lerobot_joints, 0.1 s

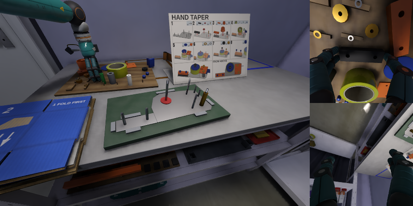R joints 96 86 -66 141 93 -91 8, 344 -250 275, 32 -12 -94, 35 94 0, 126, tips 0 -75 146, 12 74 147, -12 74 147. L joints 53 68 -49 57 -96 79 44, 492 539 27, 1 -1 -100, 69 72 0, 103, tips 0 61 146, 12 -59 146, -12 -60 146. Torso joints 487. Base. Head 28 40. Camera 183 40 254, 68 36 -64, 47 -88 0
{"right_j1.pos": 96.2, "right_j2.pos": 85.9, "right_j3.pos": -66.2, "right_j4.pos": 141.1, "right_j5.pos": 92.8, "right_j6.pos": -90.9, "right_j7.pos": 7.9, "right_grip.pos": 100, "right_thumb_x.pos": 0.0, "right_thumb_y.pos": -74.9, "right_thumb_z.pos": 145.6, "right_index_x.pos": 11.5, "right_index_y.pos": 73.6, "right_index_z.pos": 146.7, "right_middle_x.pos": -11.5, "right_middle_y.pos": 73.6, "right_middle_z.pos": 146.7, "left_j1.pos": 52.6, "left_j2.pos": 67.7, "left_j3.pos": -49.3, "left_j4.pos": 56.8, "left_j5.pos": -96.4, "left_j6.pos": 79.0, "left_j7.pos": 43.9, "left_grip.pos": 82, "left_thumb_x.pos": 0.0, "left_thumb_y.pos": 61.2, "left_thumb_z.pos": 145.8, "left_index_x.pos": 11.5, "left_index_y.pos": -58.7, "left_index_z.pos": 146.3, "left_middle_x.pos": -11.5, "left_middle_y.pos": -59.9, "left_middle_z.pos": 146.5, "t1.pos": 486.9, "forward.pos": 0.0, "left.pos": 0.0, "turn_left.pos": 0.0, "pan.pos": 27.9, "tilt.pos": 39.9}

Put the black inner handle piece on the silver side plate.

{"right_j1.pos": 96.2, "right_j2.pos": 85.9, "right_j3.pos": -66.2, "right_j4.pos": 141.1, "right_j5.pos": 92.8, "right_j6.pos": -90.9, "right_j7.pos": 7.9, "right_grip.pos": 100, "right_thumb_x.pos": 0.0, "right_thumb_y.pos": -74.9, "right_thumb_z.pos": 145.6, "right_index_x.pos": 11.5, "right_index_y.pos": 73.6, "right_index_z.pos": 146.8, "right_middle_x.pos": -11.5, "right_middle_y.pos": 73.6, "right_middle_z.pos": 146.8, "left_j1.pos": 52.6, "left_j2.pos": 67.8, "left_j3.pos": -49.3, "left_j4.pos": 56.8, "left_j5.pos": -96.4, "left_j6.pos": 79.0, "left_j7.pos": 43.8, "left_grip.pos": 77, "left_thumb_x.pos": 0.0, "left_thumb_y.pos": 59.4, "left_thumb_z.pos": 145.8, "left_index_x.pos": 11.5, "left_index_y.pos": -52.9, "left_index_z.pos": 146.3, "left_middle_x.pos": -11.5, "left_middle_y.pos": -54.9, "left_middle_z.pos": 146.5, "t1.pos": 486.9, "forward.pos": -0.2, "left.pos": 0.0, "turn_left.pos": 0.0, "pan.pos": 27.9, "tilt.pos": 39.9}
